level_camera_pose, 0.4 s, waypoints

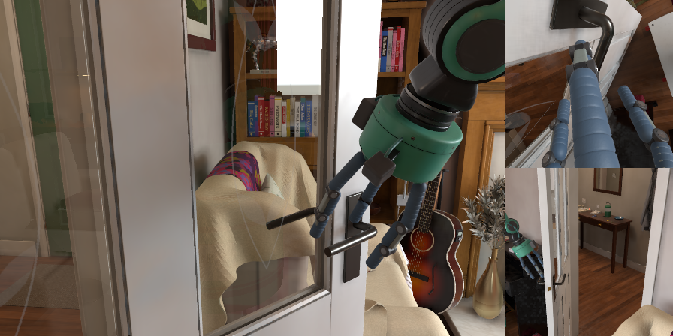R 133 235 548, -29 88 37, 95 24 19, 82. Camera 1323, 0 24 97, 100 2 0
R533559387471588537595524519082

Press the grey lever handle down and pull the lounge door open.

R543545375471588537595523519128
